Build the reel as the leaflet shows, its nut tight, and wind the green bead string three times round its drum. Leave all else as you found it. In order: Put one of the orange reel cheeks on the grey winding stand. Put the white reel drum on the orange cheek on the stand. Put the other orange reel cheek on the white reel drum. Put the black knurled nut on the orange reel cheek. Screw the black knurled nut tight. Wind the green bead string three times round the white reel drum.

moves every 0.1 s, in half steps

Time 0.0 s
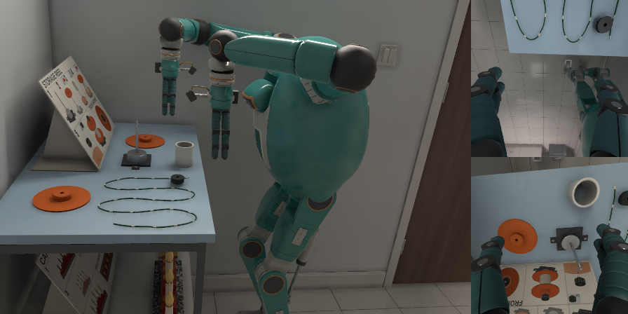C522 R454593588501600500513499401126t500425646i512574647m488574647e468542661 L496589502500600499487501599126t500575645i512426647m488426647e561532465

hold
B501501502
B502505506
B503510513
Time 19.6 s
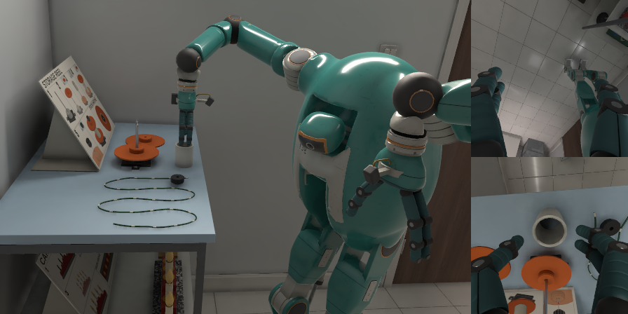C522 R470613570500600500514500401074t500454645i512545647m488545647e500535635 L573589411501600500447501585126t500575645i512426647m488426647e647532404

R500532500
R500534500
R500528500
R500518500
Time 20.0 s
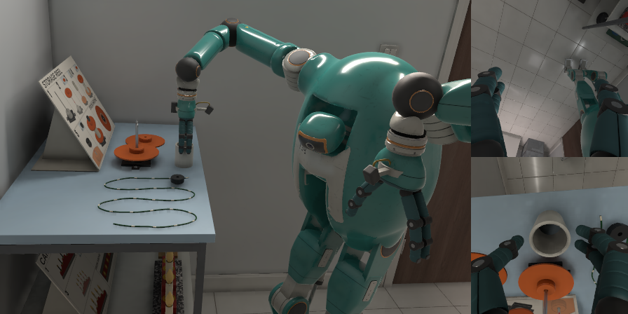C522 R470619570500600500514500401074t500454645i512545647m488545647e499537634 L573589411501600500447501585126t500575645i512426647m488426647e647532404

R500508500
hold
hold
Rt500509500i500492500m500492500
Rt500512500i500488500m500488500
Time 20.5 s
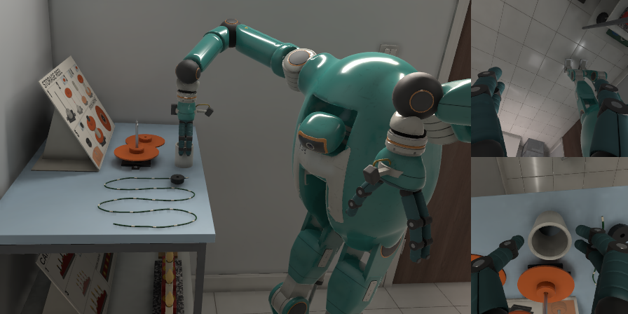C522 R470620570500600500514500401073t500454645i512545647m488545647e498538634 L573589411501600500447501585126t500575645i512426647m488426647e647532404

Rt500512500i500488500m500488500
hold
Rt500507499i500495499m500495499
Rt500517496i500488497m500488497
Rt500527492i500480495m500480495
Rt500528491i500479495m500480495
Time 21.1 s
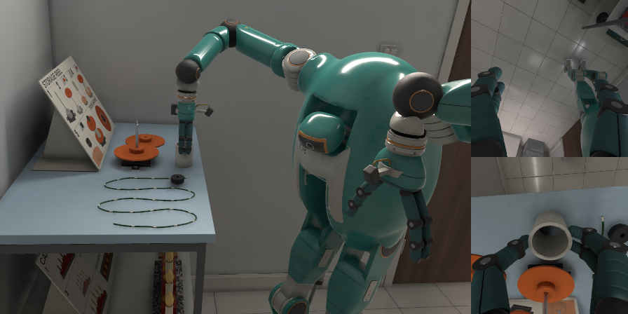C522 R470620570500600500514500401049t500467645i512533646m488533646e498538634 L573589411501600500447501585126t500575645i512426647m488426647e647532404

Rt500529490i500477494m500477494
hold
hold
R500486500
R497468500
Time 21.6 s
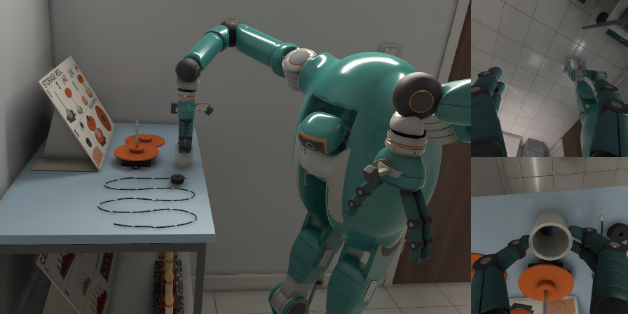C522 R470619570500600500514500401049t500467645i512533646m488533646e499537634 L573589411501600500447501585126t500575645i512426647m488426647e647532404

R490450501
R482436500
R467422499
R456414498
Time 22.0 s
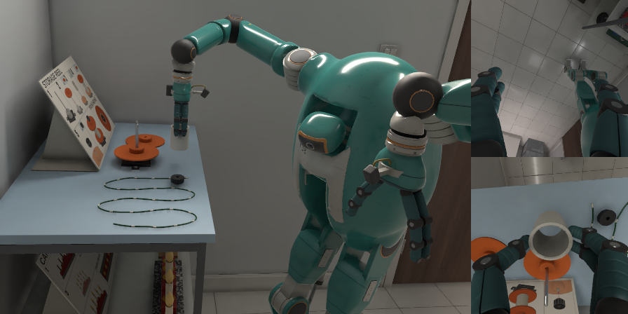C522 R464604570500600500514500401049t500467645i512533646m488533646e500534635 L573589411501600500447501585126t500575645i512426647m488426647e647532404

R451414498
R446418499
R431432500
R416448499e463506461
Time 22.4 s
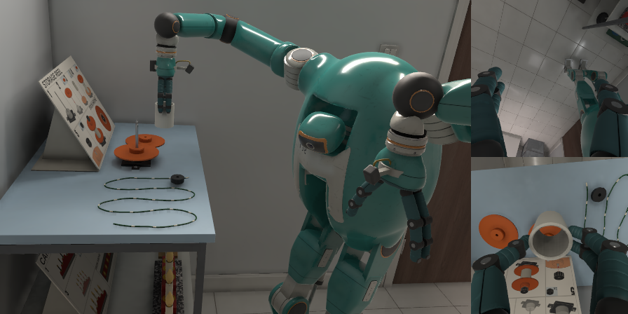C522 R451587569500600500514500401049t500467645i512533646m488533646e496534631 L573589411501600500447501585126t500575645i512426647m488426647e647532404

R408460501
R409472499
R431516500
R455558500
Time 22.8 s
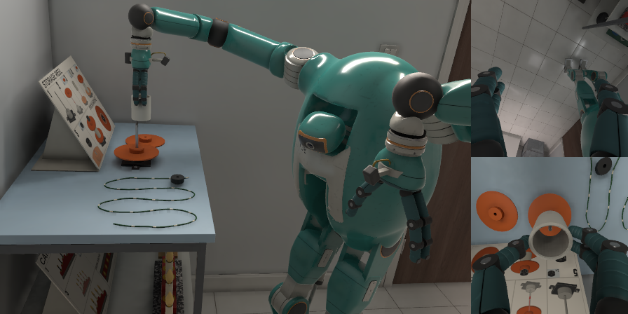C522 R434586569501600500514500401049t500467645i512533646m488533646e488537621 L573589411501600500447501585126t500575645i512426647m488426647e647532404

R477582501
R493580501
R500568500
R500552500
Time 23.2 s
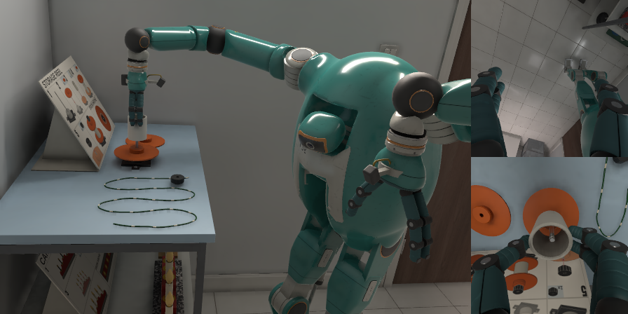C522 R432601569500600500514500401049t500467645i512533646m488533646e486542620 L573589411501600500447501585126t500575645i512426647m488426647e647532404

R500536500
R500522500
R500510500
hold
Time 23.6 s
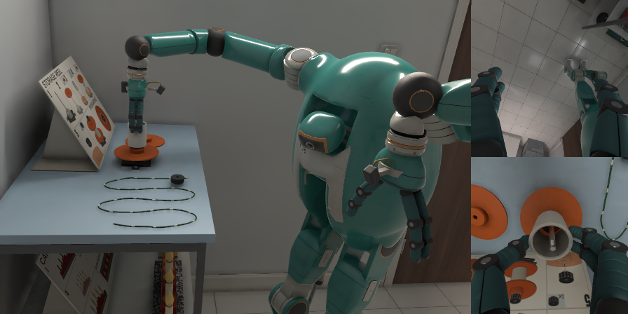C522 R432606569500600500514500401049t500467645i512533646m488533646e486544621 L573589411501600500447501585126t500575645i512426647m488426647e647532404

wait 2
R500500497
R499500496
R499504496
R499508498
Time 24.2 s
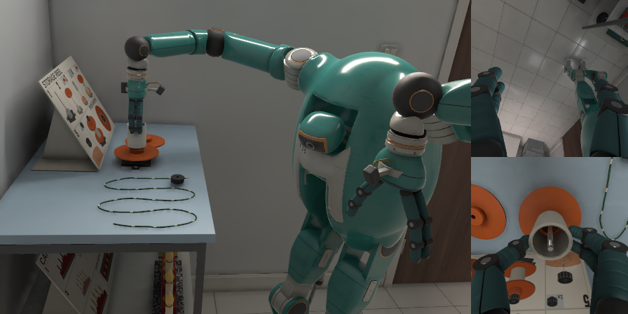C522 R432607569500600500514500401049t500467645i512533646m488533646e486545620 L573589411501600500447501585126t500575645i512426647m488426647e647532404

R500510500
R500510500
R500510500
R500510500
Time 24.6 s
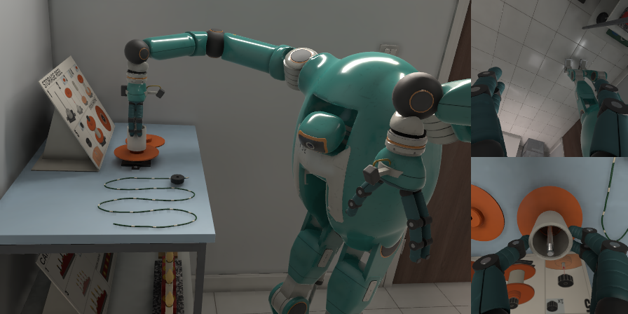C522 R432609569500600500514500401049t500467645i512533646m488533646e486545620 L573589411501600500447501585126t500575645i512426647m488426647e647532404

R500510500
R500512500
R500512500
R500510500e499496498
